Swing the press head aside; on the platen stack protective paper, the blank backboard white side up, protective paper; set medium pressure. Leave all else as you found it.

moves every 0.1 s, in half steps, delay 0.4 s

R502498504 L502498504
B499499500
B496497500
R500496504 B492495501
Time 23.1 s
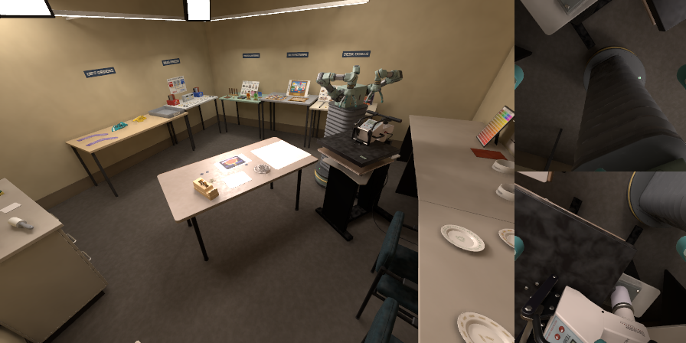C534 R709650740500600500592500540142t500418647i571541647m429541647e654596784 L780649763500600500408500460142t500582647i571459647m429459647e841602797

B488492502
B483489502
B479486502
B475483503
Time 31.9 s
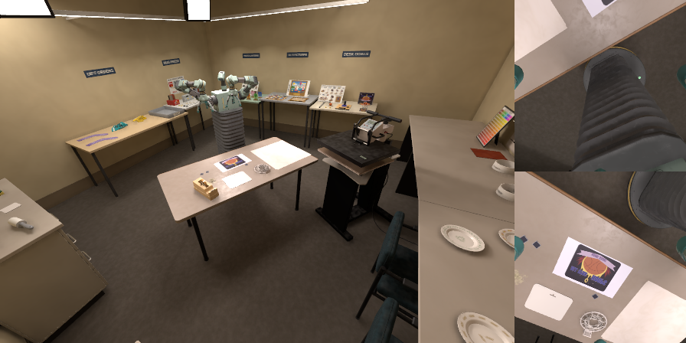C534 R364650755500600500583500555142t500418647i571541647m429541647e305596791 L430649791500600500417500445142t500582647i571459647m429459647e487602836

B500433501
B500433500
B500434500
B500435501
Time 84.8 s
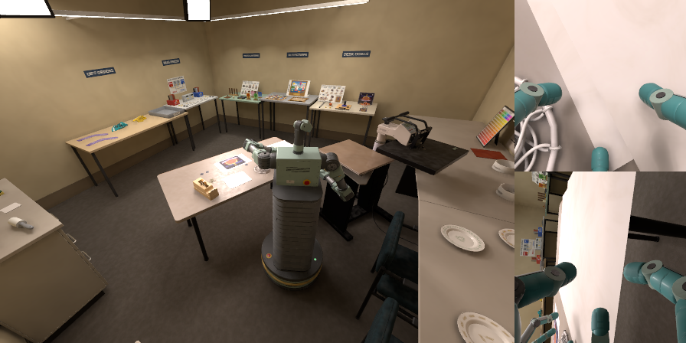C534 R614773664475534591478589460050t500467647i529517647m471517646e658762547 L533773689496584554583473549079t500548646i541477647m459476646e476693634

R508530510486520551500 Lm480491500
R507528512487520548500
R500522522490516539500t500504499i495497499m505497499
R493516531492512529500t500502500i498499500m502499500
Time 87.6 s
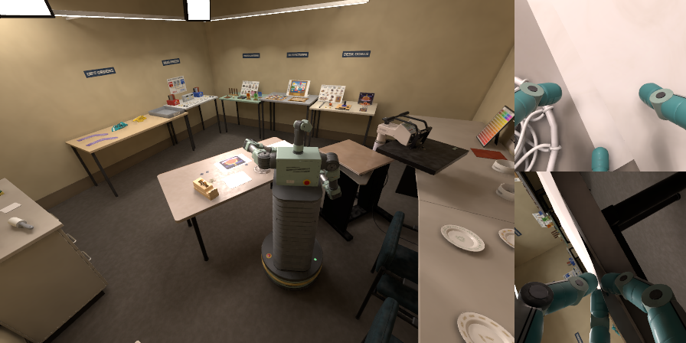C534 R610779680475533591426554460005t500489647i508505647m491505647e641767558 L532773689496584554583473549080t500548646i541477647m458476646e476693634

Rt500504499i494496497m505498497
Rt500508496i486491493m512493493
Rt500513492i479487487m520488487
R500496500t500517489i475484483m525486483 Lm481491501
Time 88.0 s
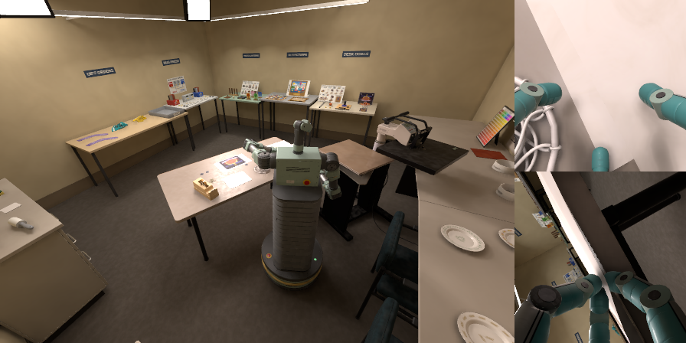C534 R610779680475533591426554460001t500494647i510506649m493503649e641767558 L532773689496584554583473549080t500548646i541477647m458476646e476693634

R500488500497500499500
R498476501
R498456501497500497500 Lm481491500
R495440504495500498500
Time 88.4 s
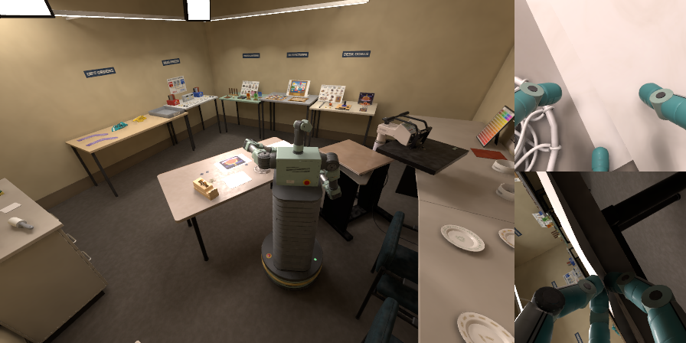C534 R610779680475533591426554460000t500495648i509507649m493502648e641767558 L532773689496584554583473549080t500548646i541477647m458476646e476693634

R493424514492500497500e494490544 Lm481491499
R485418528491500495500
R476416547491500493500
R469414560491500493500 Lm480491499
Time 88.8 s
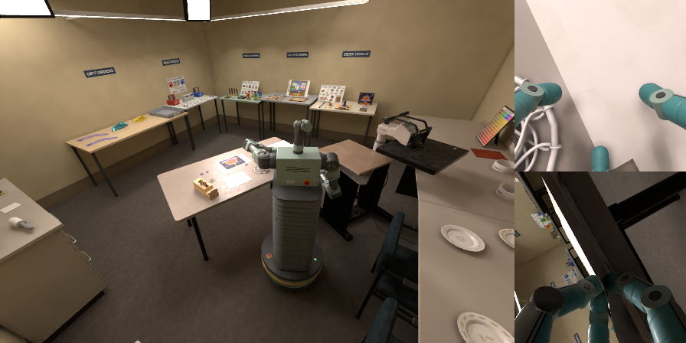C534 R610775680475535590427554459000t500495647i509506649m493502648e641766560 L533773689496584554583473549079t500548646i541477647m459476647e476693634

R462414572489500494500
R462414576489498494500e461442615
R466410575488498492500 Lm480491499
R472404568489498494500
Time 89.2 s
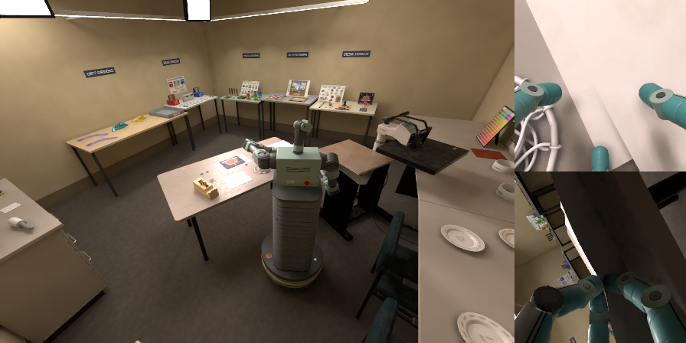C534 R608762685477540589428554457000t500495647i509507649m493502648e639764569 L533773689496584554583473549079t500548646i541477647m459476647e476693634

R482396557491500493500 Lm480491498
R491390551491500495500e477414592
R497382546491500495500e477408585
R500380543491500495500 Lm481491499
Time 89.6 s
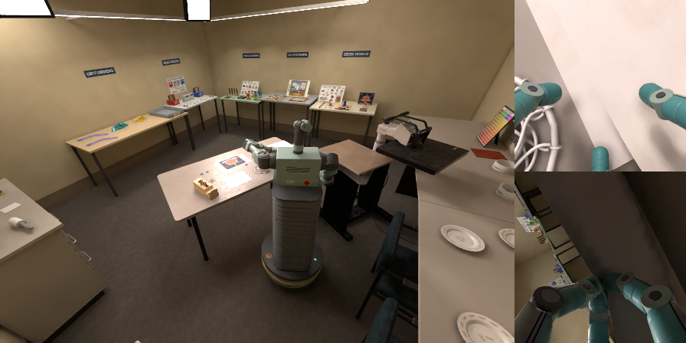C534 R602747698478547586431554452000t500495647i509507649m493502648e633754589 L533773689496584554583473549079t500548646i541477647m459476647e476693634

R500378541491500495500
R501380540491500495500
R501384540491500495500
R503394538493500494500 Lm481491500
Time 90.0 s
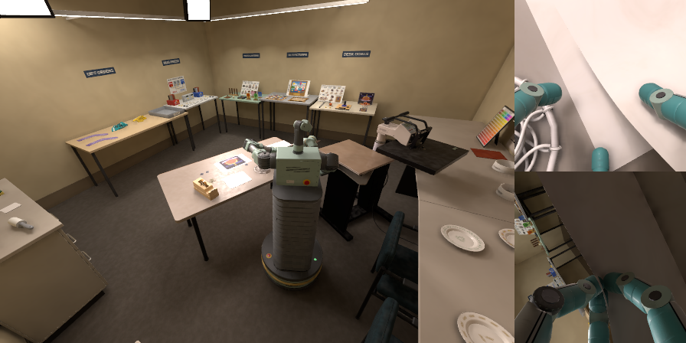C534 R599729708479552583433554449000t500495647i509507649m493502648e629740606 L532773689496584554583473549080t500548646i541477647m458476646e476693634

R501416528494500496500
R501440519e484436524
R501468508
hold
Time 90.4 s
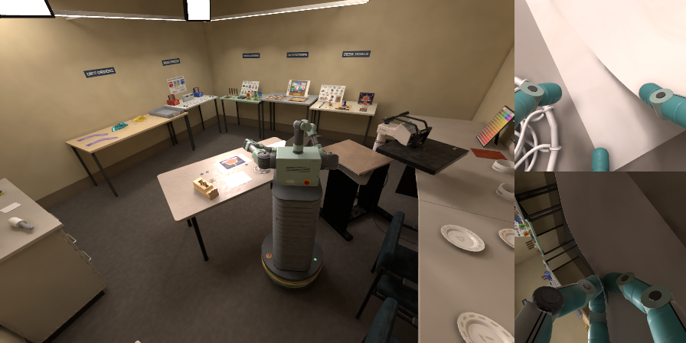C534 R599708716481557580435553446000t500495647i509507649m493502648e626720618 L532773689496584554583473549080t500548646i541477647m458476646e476693634

Lm482491500
hold
hold
hold
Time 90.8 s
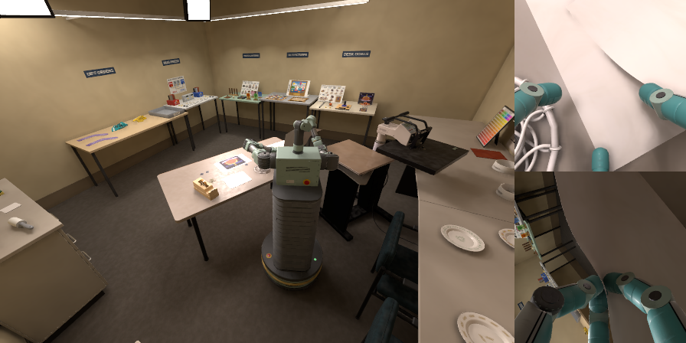C534 R599696720482560578436553445000t500495647i509507649m493502648e624707623 L532773689496584554583472549080t500548646i541477647m458476646e476693634

Lm482491501
R501496497
hold
hold
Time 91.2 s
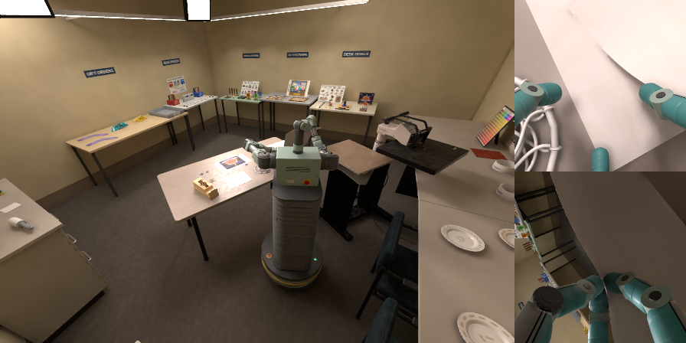C534 R599696720482560578436553445000t500495647i509507649m493502648e623707623 L532773689496584554583472549080t500548646i541477647m458476646e476693634

hold
hold
hold
R516494498499502498500
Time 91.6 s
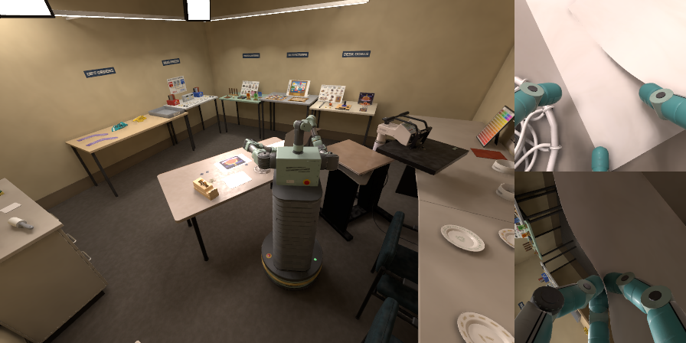C534 R599696720482560578436553445000t500495647i509507649m493502648e623707623 L532773689496584554583472549079t500548646i541477647m459476647e476693634

R535488496499506498500
R569478494500510500500
R594472492500514500500
R615466492500516500500 Lm481490499
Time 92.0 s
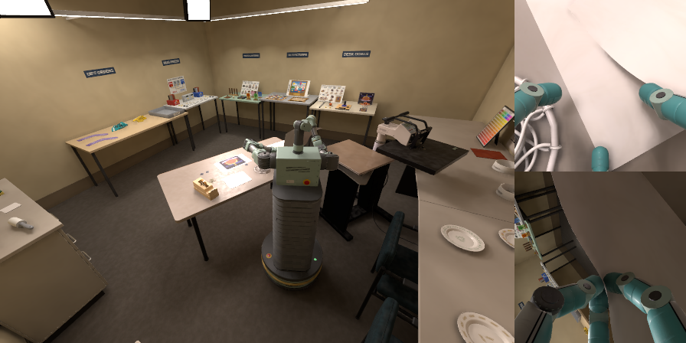C534 R599696720482560578436553445000t500495647i509507649m493502648e623707623 L532773689496584554583473549079t500548646i541477647m459476647e476693634

R622464491500516500500
R625464490500516500500
R627466487500516500500
R627472483500512500500e556476490
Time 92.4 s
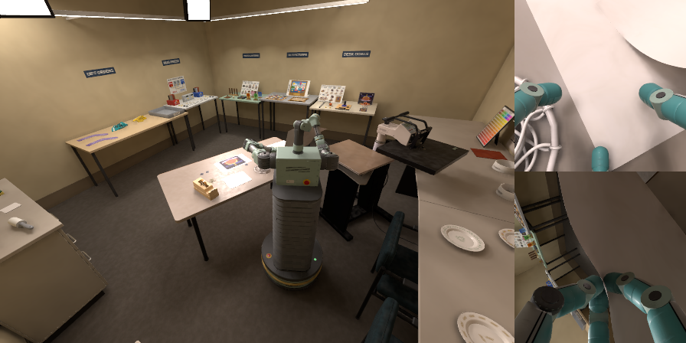C534 R609693719486560579433553448000t500495647i509507649m493502648e628706623 L532773689496584554583472549079t500548646i541477647m459476647e476693634

R630480479500508500500e558486483 Lm481491499
R629488473500504500500
R630496470
R629498467
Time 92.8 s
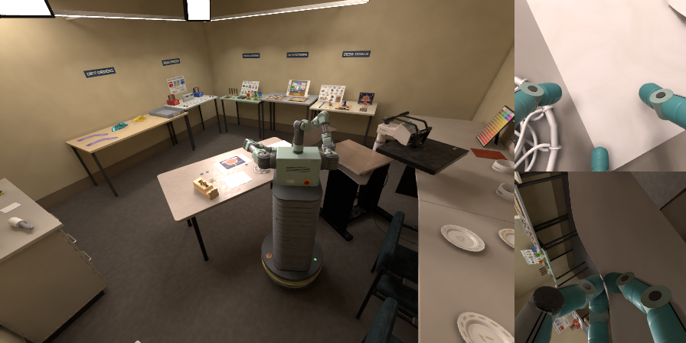C534 R632687718494560580428553455000t500495647i509507649m493502648e639701622 L533773689496584554583473549080t500548646i541477647m458476647e476693634

R629498467
R626498466
R626498464
R617506454
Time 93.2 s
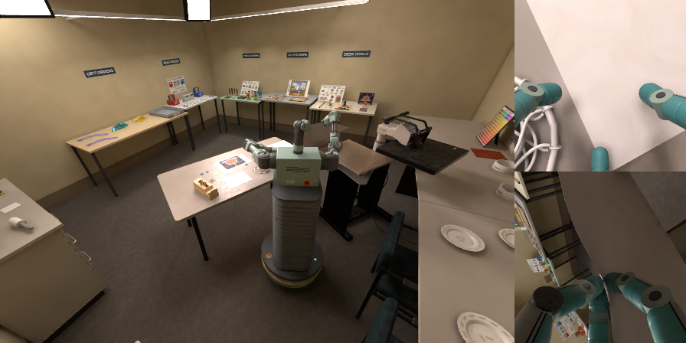C534 R658685714497560580427553457000t500495647i509507649m493502648e650699619 L533773689496584554583473549080t500548646i541477647m459476646e476693634

R610512442502502499500e553508461
R597524426503502501500e552534453
R587532412504502500500e553552444
R579542407504500500500e552560438 Lm481492500
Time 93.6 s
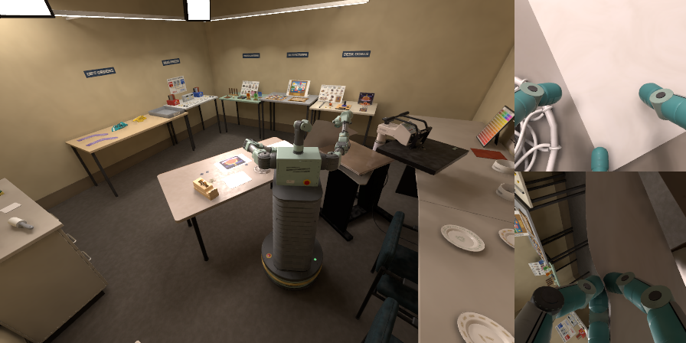C534 R681685708497560580427553457000t500495647i509507649m493502648e663697613 L533773689496584554583473549080t500548646i541477647m458476646e476693634

R571546408
R554558420503500503500
R537572433503500503500
R519586447505500502500 Lm480492500
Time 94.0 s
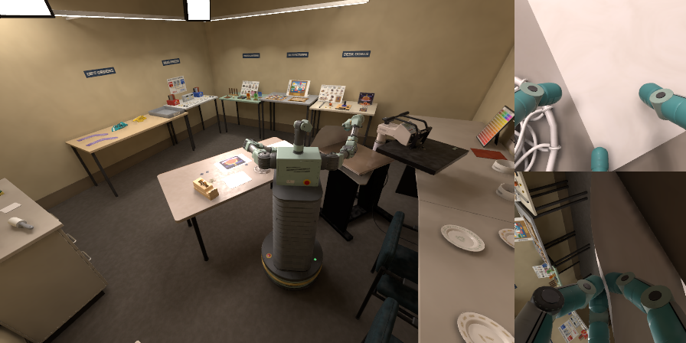C534 R699690695497559581426553459000t500495647i509507649m493502648e673701604 L533773689496584554583473549080t500548646i541477647m459476646e476693634

R510596455e496584448 L498510494
R503600460504500500500e484586450 L498500494
R503598460503500503500e480580452 L500486494
R511588452505500502500e487568447 L500460494
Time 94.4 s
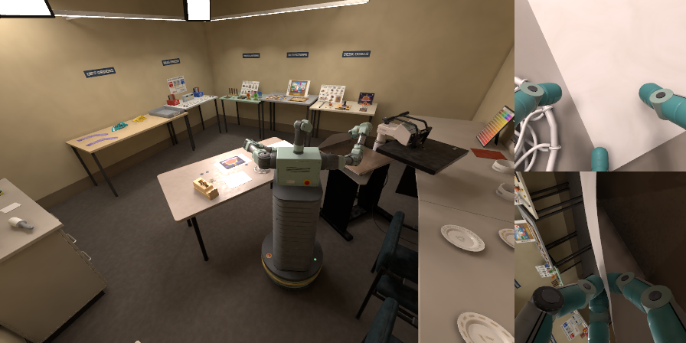C534 R709701681496556582425553460000t500495647i509507649m493502648e680713592 L533773689496584554583473549080t500548646i541477647m458476646e476693634

R519574445e493556445 L499434492m486494499
R527556435503500501500e499542444 L498414494m499499499
R533542433503500501500e503530449 L498410494501500502500m514506500
R530528442 L498426496m516507500
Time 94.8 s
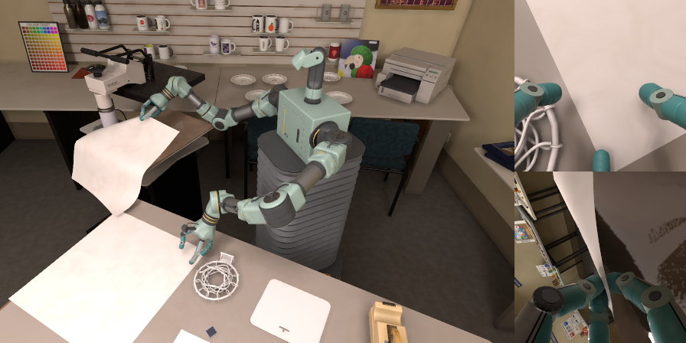C538 R365696603430554453572554455000t500495647i509507649m493502648e460705625 L445748444456584468415473545085t500548646i541477647m450473648e521669423

R524518538 L504448501m513505500
R513508520 L502472500m507503500
L502488498
R504498501
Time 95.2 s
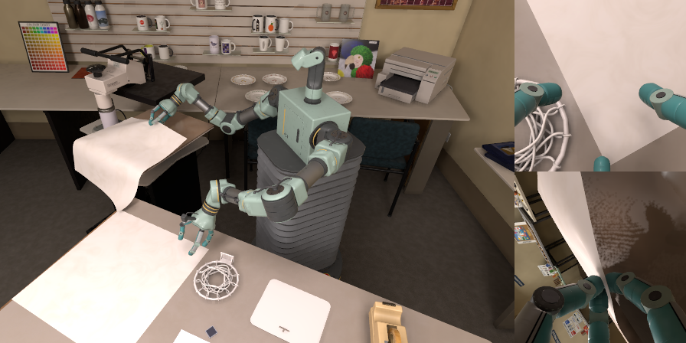C538 R372706614430552452571554455000t500495647i509507649m493502649e470714630 L446734444456584468415473546087t500548646i541477647m448472647e523660422

hold
hold
hold
hold
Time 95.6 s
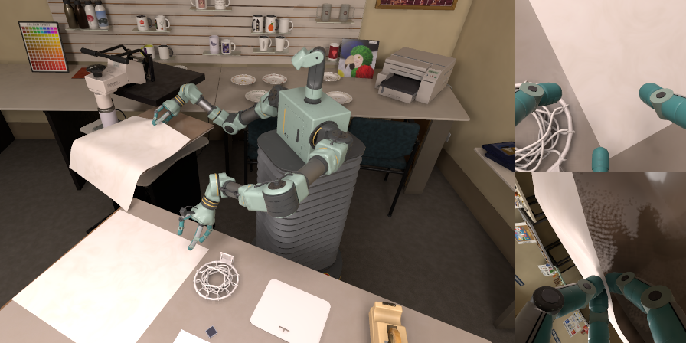C538 R374708617430552452571554455000t500495647i509507649m493502649e473716633 L446730444456584467415473546080t500548647i541477647m458476647e523656421

R505494497 L502498498
hold
hold
L502498498
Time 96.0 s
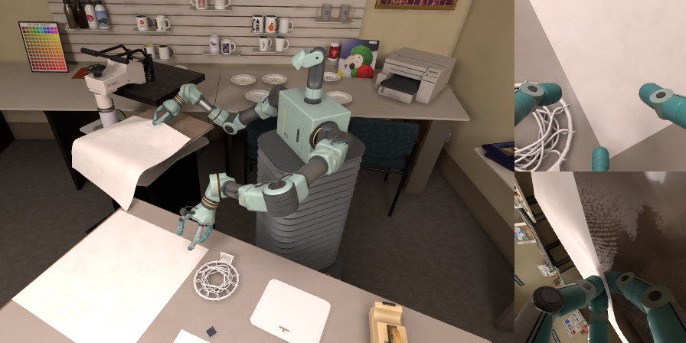C538 R374708617430552452571554455000t500495647i509507649m493502649e473716633 L446730444456584467415473546080t500548647i541477647m458476647e523656421

hold
hold
hold
R504496501
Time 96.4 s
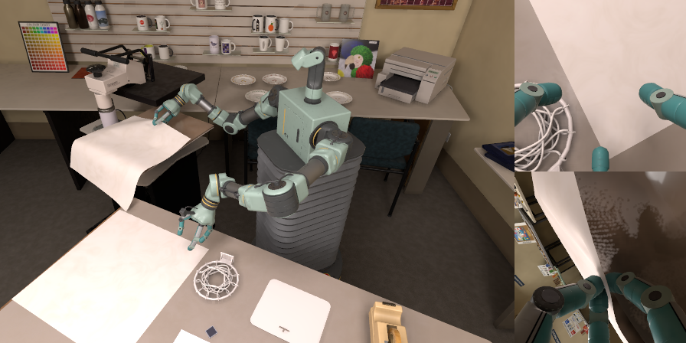C538 R374708617430552452571554455000t500495647i509507649m493502649e473716633 L446730444456584467415473546080t500548647i541477647m458476647e523656421

R509496507
R515496519
R527498537
R538500555
R548500568e533504536
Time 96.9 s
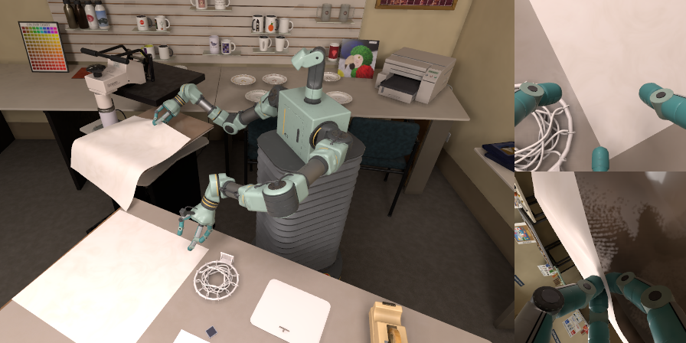C538 R374708617430552452571554455000t500495647i509507649m493502649e473716633 L446730444456584467415473546080t500548647i541477647m458476647e523656421

R553500575e534502538
R556500580e536500540
R556500582e539496545
R556498584e538494542
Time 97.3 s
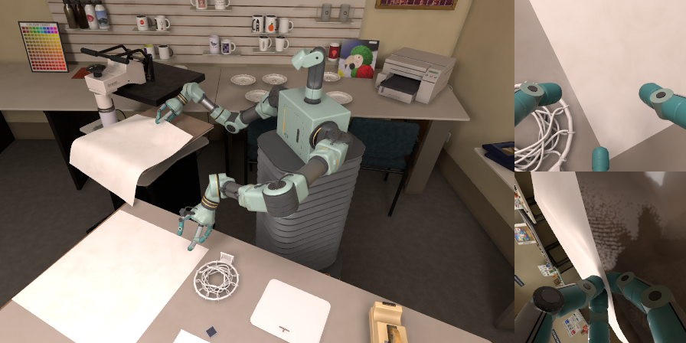C538 R377708621430552452571554455000t500495647i509507649m493502649e476716637 L446730444456584467415473546080t500548647i541477647m458476647e523656421

R556500582
R551498575
R547500564
R538498553
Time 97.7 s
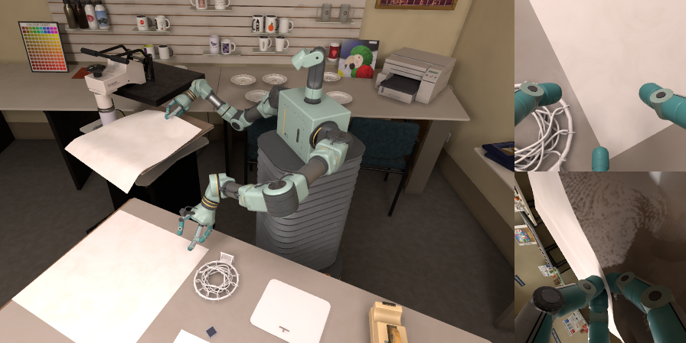C538 R387709637429552452571554454000t500495647i509507649m493502649e484716645 L446730444456584467415473546080t500548647i541477647m458476647e523656421

R532498542t500516490m524488483
R522498530t500508493i484489488m516493488
R515496519t500493498i499498495m500502495
R509498509t500485500i509504498m488509498
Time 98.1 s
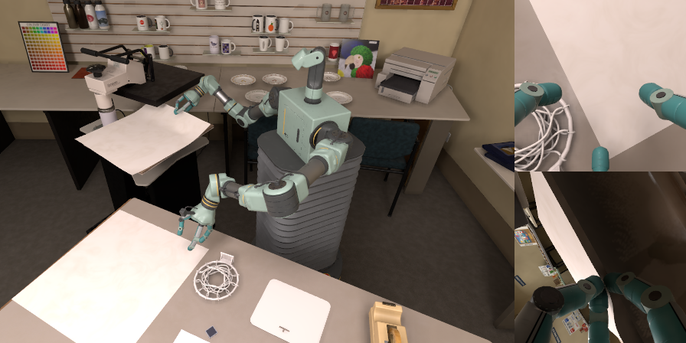C538 R396709651429552452571554455000t500495647i509507649m493502649e491715652 L446730444456584467415473546080t500548647i541477647m458476647e523656421

Rt500484501i511506499m486510500
R504496501t500486501i512507500m487509501
Rt500494500i506503500m494504501
Ri502501500
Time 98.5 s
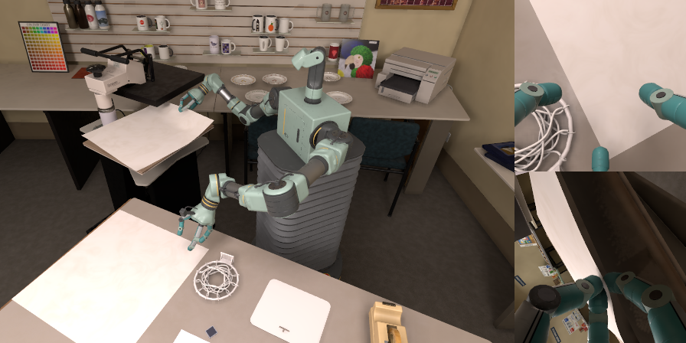C538 R400710657430552452571554455001t500493646i509506648m493502647e494714655 L446730444456584467415473546080t500548647i541477647m458476647e523656421

hold
Rt500501500
R504496501 L507496497502498500500t500495500i496502500m504502500
R509496506 L516488488504492503500
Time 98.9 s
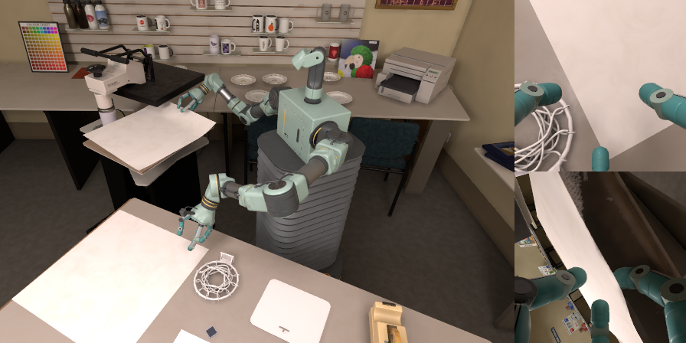C538 R400710658430552452571554455031t500476646i520512646m480512646e494714655 L446730444456584467415473546080t500548647i541477647m458476647e523656421

R516496515500502500500 L532478475505484507500t500499500i499500500m501500500
R528494527500506500500 L560462457508472511500t500493499i491505498m509505498
R538494539500508500500e519506507 L582448440510460516500t500499500i498501500m502501500
R546488544500510500500 L599438427513450518500t500494499i492504499m508505499
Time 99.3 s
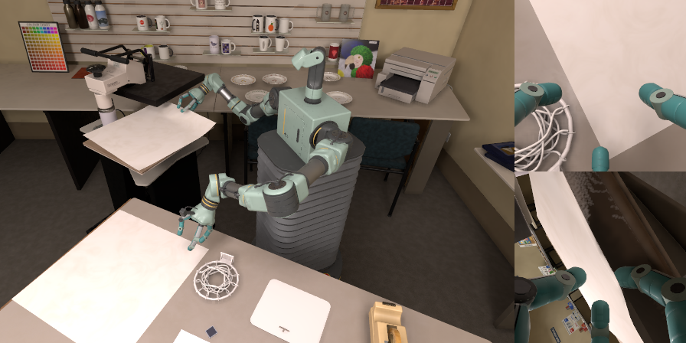C538 R400710658430552452571554455031t500477646i520512646m479512647e494714655 L446730444456584467415473545078t500547647i541477647m459476647e523656421

R548480540500512500500 L606436422515446519500t500502501i503498501m498499501
R549458526504514501500 L609446416515446519500
R549434508508518499500 L613458415516446517500
R547408483512520498500 L615474411514448516500
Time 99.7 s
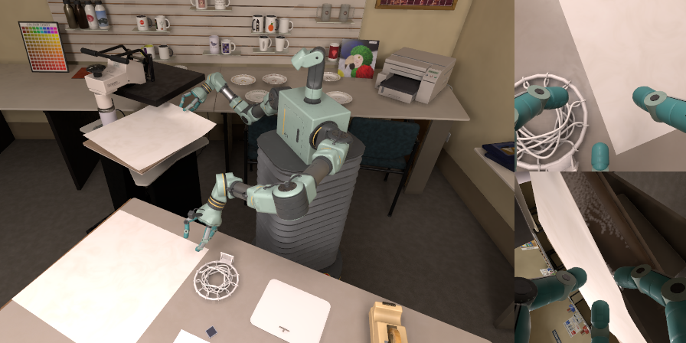C538 R404709662428552454570554453031t500477646i520512646m479512647e497714657 L454724438456583465411466531065t500541646i534480646m465480646e532653416

R540398462514520498500t500494500i504503500m496502500 L618486409514448516500
R523408433516514501500t500490500i508505500m492505500e508468526 L620496408514450516500
R503430405517508505500e490476513 L620498408514450516500
R479456375519500507500e472488498 L620498408513450518500
